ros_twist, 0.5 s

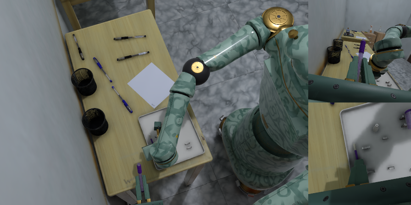R 611 -11 24, 6 -38 -92, -99 -12 -2, 0. L 689 127 199, -9 -99 -6, -99 9 -5, 10. Base. Camera 654 273 1160, -7 -37 -92, -97 25 -3

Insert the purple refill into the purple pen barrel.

right_twist: {linear: {x: 0.007, y: 0.001, z: 0.019}, angular: {x: 0.00, y: 0.00, z: 0.00}}
right_gripper: {position: 0.000}
left_twist: {linear: {x: 0.000, y: 0.000, z: 0.000}, angular: {x: 0.00, y: 0.00, z: 0.00}}
left_gripper: {position: 0.000}
cmd_vel: {linear: {x: 0.000, y: 0.000}, angular: {z: 0.000}}
